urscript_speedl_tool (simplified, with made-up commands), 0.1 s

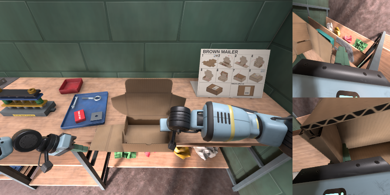R 115 508 367, 1 89 45, -100 2 0, 9. L -276 535 277, 59 77 24, -79 61 1, 0. Base. Head 0 40. Camera 528, 0 64 77, 100 0 0

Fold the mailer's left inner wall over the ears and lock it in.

right: speedl(in_tool([0.000, 0.000, 0.000, 0.00, 0.00, 0.00]), a=5)
right: rq_move(239)
left: speedl(in_tool([-0.013, -0.107, -0.018, 0.00, 0.00, 0.00]), a=5)
left: rq_move(255)
set_base([0.000, 0.000, 0.00])
set_head([0.00, 0.00])
